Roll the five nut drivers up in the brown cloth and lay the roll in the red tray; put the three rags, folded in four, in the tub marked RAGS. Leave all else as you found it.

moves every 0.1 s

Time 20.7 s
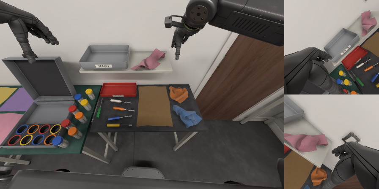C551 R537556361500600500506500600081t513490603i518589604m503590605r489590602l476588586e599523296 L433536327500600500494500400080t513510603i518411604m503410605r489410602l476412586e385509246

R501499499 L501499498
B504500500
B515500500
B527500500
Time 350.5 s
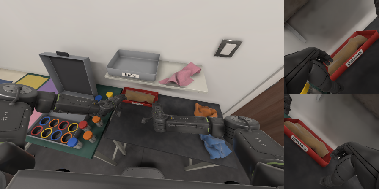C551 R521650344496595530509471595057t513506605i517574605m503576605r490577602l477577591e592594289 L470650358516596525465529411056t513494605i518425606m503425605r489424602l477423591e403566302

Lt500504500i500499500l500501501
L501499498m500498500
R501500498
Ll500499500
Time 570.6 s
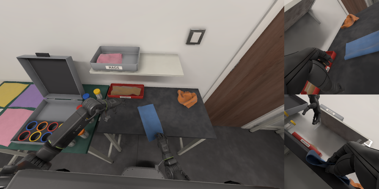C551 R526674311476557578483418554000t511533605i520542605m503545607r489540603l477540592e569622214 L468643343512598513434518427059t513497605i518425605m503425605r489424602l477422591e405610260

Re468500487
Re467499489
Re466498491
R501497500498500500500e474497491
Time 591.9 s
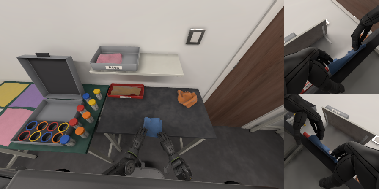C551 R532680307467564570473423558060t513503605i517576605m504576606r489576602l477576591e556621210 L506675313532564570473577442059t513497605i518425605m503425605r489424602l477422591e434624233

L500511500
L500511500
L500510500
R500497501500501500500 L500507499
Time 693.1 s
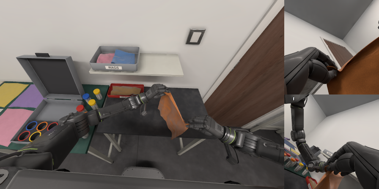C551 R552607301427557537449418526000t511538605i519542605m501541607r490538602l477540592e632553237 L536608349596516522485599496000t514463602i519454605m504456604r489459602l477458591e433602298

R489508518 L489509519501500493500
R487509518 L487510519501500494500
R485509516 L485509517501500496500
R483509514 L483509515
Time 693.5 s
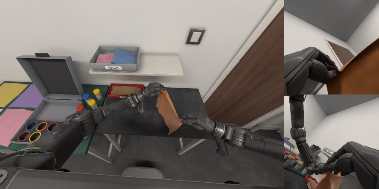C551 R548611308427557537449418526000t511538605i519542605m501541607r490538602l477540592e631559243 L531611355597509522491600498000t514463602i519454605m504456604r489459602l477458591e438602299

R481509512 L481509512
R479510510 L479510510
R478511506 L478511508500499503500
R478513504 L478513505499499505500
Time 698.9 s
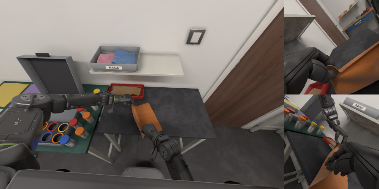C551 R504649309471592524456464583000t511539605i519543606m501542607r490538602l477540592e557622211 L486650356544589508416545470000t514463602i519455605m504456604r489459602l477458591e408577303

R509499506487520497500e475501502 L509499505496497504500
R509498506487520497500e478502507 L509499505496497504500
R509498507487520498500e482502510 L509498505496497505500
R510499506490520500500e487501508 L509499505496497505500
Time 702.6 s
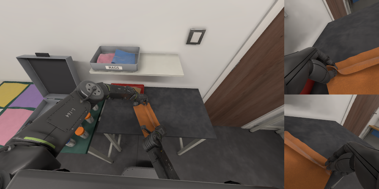C551 R527667320488592537586491551000t512539605i519544606m501541607r490538602l477540592e547625224 L508668368516598486418505443000t514462602i519455605m504456604r489459602l477458591e451577316

R504507500e511503507 L504507500499500502500e512512495
R503505500e508502505 L503505500
hold
hold
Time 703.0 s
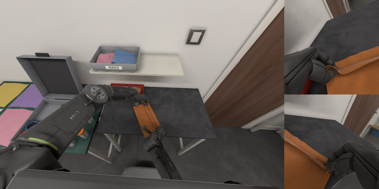C551 R528669320487592537585491551000t512539605i519544606m501541607r490538602l477540592e550626225 L509670368515598484418503443000t514462602i519455605m504456604r489459602l477458591e454580315

hold
hold
R502499500499500501500 L501499499502500501500
R504499501498500502500 L504499500504500502500
R506500502498500503500 L506500501505500503500i498511496
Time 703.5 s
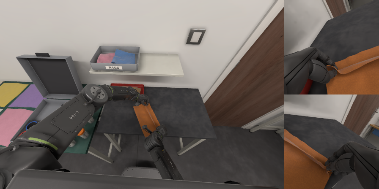C551 R529669320487592536586492551000t512539605i519544606m501541607r490538602l477540592e551626226 L509670368514598486418503443000t514462602i519455605m504456604r489459602l477458591e454580315

R506500502498500504500m503491495 L506500501504500503500
R506499501t503516493i497488495m502494496r499502500l499503500 L505499501503500502500t501491496i498508497m500502499r500498500l499498501
R505498501t501506497i498493497m502498497r499503500 L504497501t500501500i498500499m500497500r500493500l499494501e503502499
R504498501t500493500i499503499m500506499r500507500l499507500 L504497502t499510502i499494500m499493501r500488501l499492500e502504497
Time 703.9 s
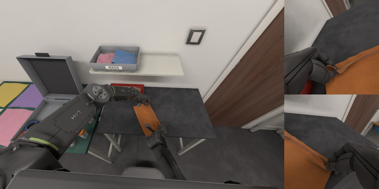C551 R531669321483593534586497552000t512539605i518544606m502542607r489540602l477541592e552626226 L511670369511599490418504443000t513463602i518454605m504456604r489457602l477456592e455579315

R504498501t501497500i500499499m501500498r500503500l500503500 L503497502i499496500r500492500l500494500
R504498502t501492500i499503499m501504498r500507500l500505500 L503498501t499515502i500491500m500490501r500492500l500490500
R504498502i499500500m501501499r500503500 L504497501t500506501i500496500m500496500r500497499l500494500
R505497502t501489499i499507499m500508499r500508500l500507500 L505497501t500508500i500492500m500493500r500492500l500491500
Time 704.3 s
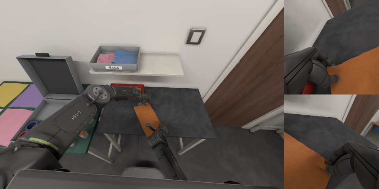C551 R532669322483593534586497551002t513532604i518546605m504546605r489546602l476547592e552626226 L512669370511599490418504443017t512476604i518446605m503446605r489447602l476445592e456580314

R505497502t500496500i500503500m500503500r500503500l500504500 L505497502t500502500i500497500m500498500r500496500l500496500
R505497502t500494500i500507500m500507500r500507500l500507500 L505497501t500507500i500493500m500493500r500492500l500492500e505505497
R504497502t500498501m500504501l501505500 L504496502t500502500i500498500m500497500r500497500l500497500e504505497
R504496502t500492500i500509500m500509500r500509500l501508500 L504496502t500507500i500493500m500493500r500493500l500493500e504504498
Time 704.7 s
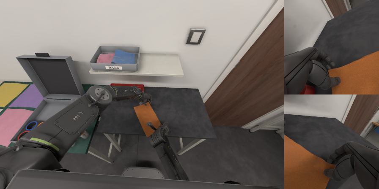C551 R534668323483593534586497551015t513525604i517553605m504553605r489553602l476554592e553626227 L514669371511599490418504443028t512481604i518440605m503440605r489440602l476438592e458581314

R505496501t500498500i500503500m500503500r500503500l500503500 L504495502t500503500i500498500m500498500r500498500l500498500e504502499
R506493501t500494500i500506500m500506500r500506500l500507500 L505492501502500500500t500506500i500494500m500494500r500495500l500494500e499497501
R507490501t500498500i500502500m500502500r500502500l500503500 L506488501505499499500t500503500i500498500m500498500r500498500l500498500e493491505
R508487501t500493500i500507500m500507500r500507500l500508500 L507485501506499498500t500505500i500495500m500495500r500495500l500495500e491488506
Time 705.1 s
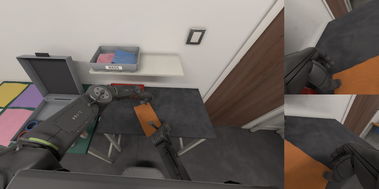C551 R536666324483593534586497551027t513520605i517559605m504559605r489559602l477561592e554626227 L516666372511599493418505443038t512486604i518435605m503435605r489435602l477433592e458580314

R508486501t500498500i500501500m500502500r500502500l500502500 L507484501507500497500t500502500i500498500m500498500r500497500l500498500e490488506
R507483501t500493500i500506500m500506500r500506500l500506500 L507482499508500497500t500504500i500496500m500496500r500496500l500496500
R506480501t500498500i500502500m500502500r500502500l500502500 L506479497509499497500m500498500l500498500
R505478500t500493500i500507500m500507500r500507500l500507500 L505476494510499497500t501504500i500496500m500497500r500497500l500497500
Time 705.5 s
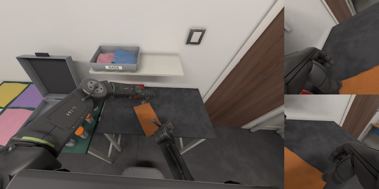C551 R538661325483593534586497551036t512515605i517563605m504564605r489564602l477566592e555626227 L518661373514599501419512443044t512489604i518432605m503432605r489432602l476429592e453574317

R504479500t500493500i500506500m500506500r500506500 L504477494510499497500
R503485499t500494500 L503484495
Ri500503500l500502500 L502492497503500499500
hold
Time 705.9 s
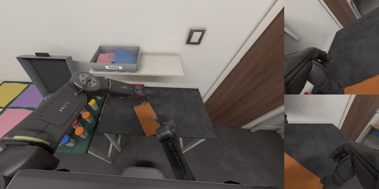C551 R540654325483593534586497552049t512509605i517570605m504570605r489570602l477571592e555626228 L520654372517598512420520444049t513492604i518429605m503430605r489429602l476427592e449568319

Rl500501500
hold
R499499499500499499500t500499500i500501500m500502500r500502500l500501500 L498499497m500499500r500499500
R499497496499493498500 L491496492501499498500
R500494493499487496500t500498500i500502500m500502500r500503500l501502500e521498498 L483494485503498496500t500501500i500499500m500499500l500499500
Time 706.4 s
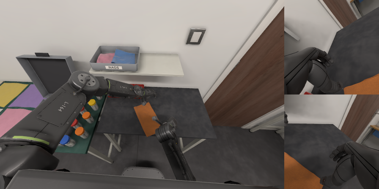C551 R540654324483593533584496554051t512508605i518571605m504571605r489572602l476573592e556626227 L519654371517598512420521444050t513492604i518429605m503429605r489429602l476427592e447568319

R500493491498482494500 L478492480504497495500
R499494490498480493500t500497500i500503500m500502500r500502500l500502499 L477491478504497495500m500499500r500499500
R499495489497480494500i500502500 L477492478504497495500
R499496489497480494500t500497500i500502500m500503500r500502500l500502499e520496493 L478493477503497495500t500501500i500499500m500499500l501499500
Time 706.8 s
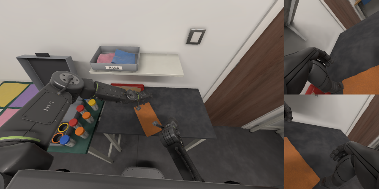C551 R540652321484595527569492572056t512505605i518574605m503573605r489574602l477574592e566625226 L511651364523596518424529442051t513493604i518428605m503428605r489428602l476426592e433567317

R499497488497480494500e514496490 L478495477503497495500
R498499488498480494500t500498500i500502500m500502500r500502500l499505499e510496488 L479496476504497494500t500502500i500499500m500499500r500499500e466507486
R498499487500480493500e516494488 L479497476504497494500t500501500e468510485
R498500486501481493500t500498500i500502500m500502500r500502500l499504499 L481497475504497494500t500501500i500499500m500499500r501499500e469511483
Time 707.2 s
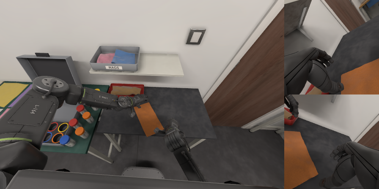C551 R539652317486597520548489587060t512503605i518576605m503576605r489576602l477577591e571623222 L504649356528593524428537441054t513494604i518428605m503428605r489427602l478426592e421569312

R497502484503481493500i500502500 L482499474504496495500
R496504482504481493500t500497500i500502500m500503500r500503500l500502499 L482500474504495495500t500501500m500499500r500499500l499498499
R495506481505480494500i500502500m500502500r500502500 L482501473505494495500
R495507481505481494500t500498500i500502500m500502500r500502500l500503499 L481502472505494496500i500499500m500499500r500499500
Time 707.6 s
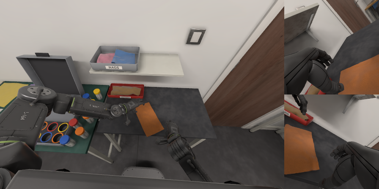C551 R538652312489597521528482594064t512501605i518578605m503578605r489578602l477578591e581620218 L498649349532590530434543439055t513495604i518427605m503427605r490426602l477426592e411573306

R494509481505481493500l500503499 L481503471505493496500e480513480
R494511483505481493500t500498500i500502500m500502500r500502500l500504499 L481503471505493496500t500501500r500499500e482512480
R495512487505481493500 L482504471505493495500e483513479
R495512490506482494500 L483504471505494495500i500499500m500499500r500499500l499496499e485514479
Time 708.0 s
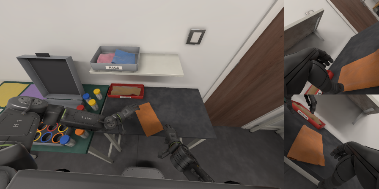C551 R536657306493596526500474597069t512498605i518580605m503580605r489581603l477580590e589615215 L490650338533586539443552437056t513495604i518426605m503426605r490425602l477427592e403578298

R495513493510484497500 L484505470505494495500t500501500e486514479
R495515495514487500500 L484505470505493496500e489514480
R493517496517489503500 L486505470505493496500e491514481
R492519497519490504500 L487506471506493496500t500501500i500499500m500499500r500499500e494514483
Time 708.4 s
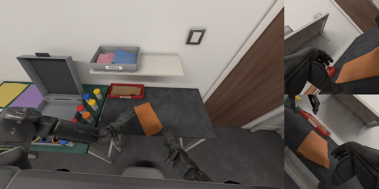C551 R534661305489591539483460590070t512498605i518580605m503581605r489581603l477580590e590613211 L484651328534581548451559436058t513496604i518425605m503425605r490425602l477423591e399583291

R491519498518491503500 L490506473505494495500
R491520499516491502500e402509460 L491506475505494496500
R491523496513492502500e387506472 L494507475505494496500
R491525494511493502500e405504492 L495509474505494496500e501521481
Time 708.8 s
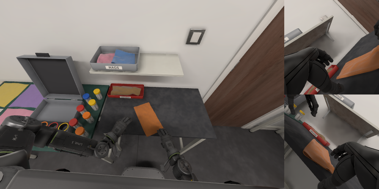C551 R530668306480581555475441577070t512498605i518580605m503581605r489581602l477580590e562616199 L481653319534576555459565436059t513497604i518425605m503425605r490424602l477423591e398588286

R490520502510495502500e444505510 L498513473505494496500e502526475
R491516514508498502500e476510522 L501518472505494497500e505531469
R493514519e494512524 L504522473505494498500e509532469
R494512519502500501500e502511522 L505524477506494498500e513531471
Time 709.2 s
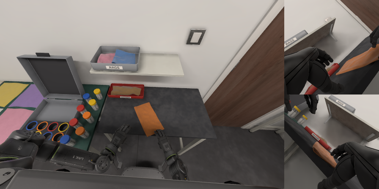C551 R527675309476575562473433570070t512498605i518580605m503581605r489581602l477580590e548619205 L481659310533571562467571438059t513497604i518424605m503425605r490424602l477423591e400599276

R495510514e505508517 L503523483505495498500e513526475
R497508509e505506512 L502520490503497498500e510520479
R498507505e504504508 L501518497e508514484
R500506502e503503505 L501517502e507510489
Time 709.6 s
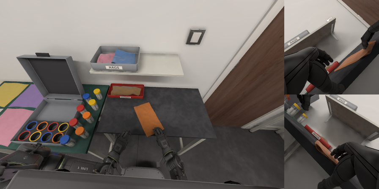C551 R525678313476574563474433569070t512498605i518580605m503581605r489581602l477580590e549621210 L482667306532567567471574439059t513497604i518424605m503425605r490424602l477423591e404606268

R500504501e502501503 L501512503
R501502500
L500502500
hold
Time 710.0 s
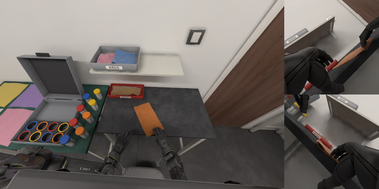C551 R525680314476574563474433569070t512498605i518580605m503581605r489581602l477580590e549621211 L482670306532567567471574439059t513497604i518424605m503425605r490424602l477423591e405608267

R500500499
Rm500499500l499501500
R501500498t500503500i500499500r500495500l500498501
R502500496501500501500t501508501i500496500m500497500r500494500l500497501
R503500493503500501500t500501500i500499500m500499500r500497500l500498501e501499497
R503500492504500501500t500507500i500496500m500497500r500496500l500497501e501499497
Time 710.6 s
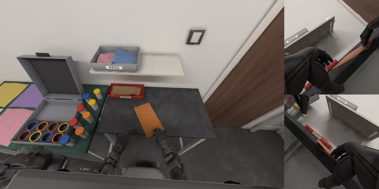C551 R526680312475573564474432568063t513503605i518579605m503579605r489576602l477577591e549621210 L482670306532567567471574439059t513497604i518424605m503425605r490424602l477423591e405608267

R504500492505500501500t500500499i500498500m500497500r501500500l499500500e501499497
R504500493505500502500t500503500i500497500m500498500r500497500l500497501e501499498
R504500493504500502500t500509500i500493500m500495500r500496500l500496500e501499498
R503499493504500502500t500501500i500499500m500499500r500498500l500498500e502499498
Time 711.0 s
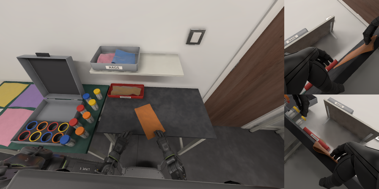C551 R527680310474569568475427564057t513506605i518575605m503576605r489574602l477574592e550621209 L482670306532567567471574439059t513497604i518424605m503425605r490424602l477423591e405608267

R503499492504500502500t500506500i500497500m500498500r500497500l500498500e503499498
R503500492505500502500t500498500i500497500m500497500r500499500l500501500e503500498
R502499494t500502500i500495500m500495500r500496500l500497500e504500499
R501497498t500502500i500495500m500495500r500496500l500496500e505500499
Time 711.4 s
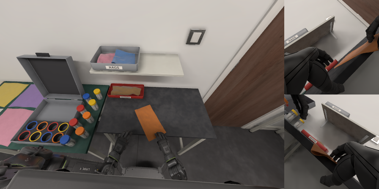C551 R528679308473565571477424560051t513509605i518572605m504572605r489571602l477573592e551621208 L482670306532567567471574439059t513497604i518424605m503425605r490424602l477423591e405608267

R500496501t500503500i500495500m500495500r500495500l500495500e505500500
R500496502t500504500i500495500m500495500r500495500l500495500e503500500
R500496503t500504500i500495500m500495500r500495500l500494500e502500500
R499496502t500504500i500495500m500495500r500494500l500494500
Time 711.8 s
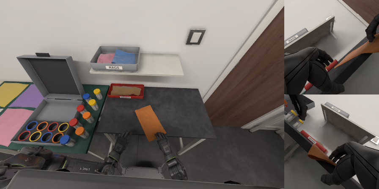C551 R528678308473564571477424560041t513513605i518566605m504566605r490565603l477566592e552621208 L482670306532567567471574439059t513497604i518424605m503425605r490424602l477423591e405608267

R499495502t500508500i500495500m500495500r500494500l500495500
R499495502t500505500i500494500m500495500r500494500l500495500
R500495502t500506500i500495500m500491500r500494500l500495500
R500496502t500505500i500494500m500495500r500494500l500495500
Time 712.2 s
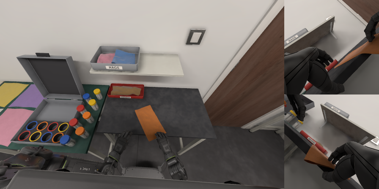C551 R527677309473564571477424560029t513519605i518560605m504561605r490558603l477560592e552620208 L482670306532567567471574439059t513497604i518424605m503425605r490424602l477423591e405608267

R499496502t500505500i500495500m500492500r500494500l500495500
R499495502t500505500i500495500r500494500l500495500
R500495502t500506500i500494500m500495500r500494500l500495500
R500495502t500506500i500495500m500495500r500494500l500495500
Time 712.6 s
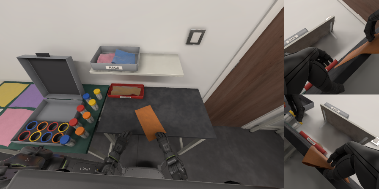C551 R527675310473564571477424560015t513525605i517553606m504552605r489550603l476553592e553620208 L482670306532567567471574439059t513497604i518424605m503425605r490424602l477423591e405608267

R500496501t500506500i500494500m500495500r500494499l500495500
Rt500506500i500494500m500495500r500494499l500495500
Rt500506500i500494500m500495500r500494500l501495500
Rt500507500i500494500m500495500r500495500l501495500
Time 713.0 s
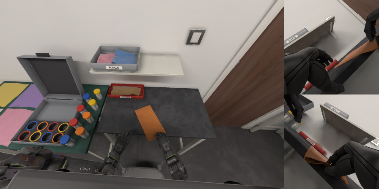C551 R527674311473564571477424560002t513532605i518546606m504546605r489543602l476547592e553620207 L482670306532567567471574439059t513497604i518424605m503425605r490424602l477423591e405608267

Rt500507499i500493499m500495500r500495500l500495500
Rt500509499i500492498m500494499l500495500
Rt500507498i500494498l500496500
Rt501516495i499492497m500495497
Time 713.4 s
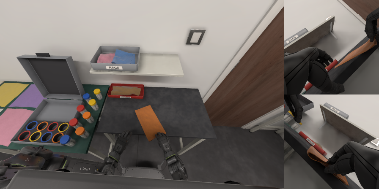C551 R527674311473564572477423560000t512532606i518544606m503544607r489540603l477541592e553620207 L482670306532567567471574439059t513497604i518424605m503425605r490424602l477423591e405608267

Rt502526491i498487495m501491496
Rt503532487i498484493m501490495
R500497501
R499492503
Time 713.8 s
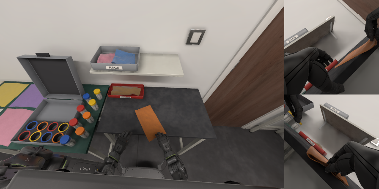C551 R527674311473564572477423560000t512533606i517543606m504545607r489540603l477540592e553620207 L482670306532567567471574439059t513497604i518424605m503425605r490424602l477423591e405608267

R499486504499500500500
R498484505498500500500
R498483505498500499500
R499483504
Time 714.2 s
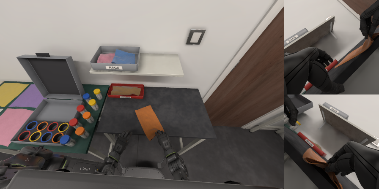C551 R526668313473566570476425562000t512534606i517543606m503543607r489538602l477540592e555620206 L482670306532567567471574439059t513497604i518424605m503425605r490424602l477423591e405608267

R497482507498500499500
R495482512496500499500
R493481516494500498500
R493481517493500498500
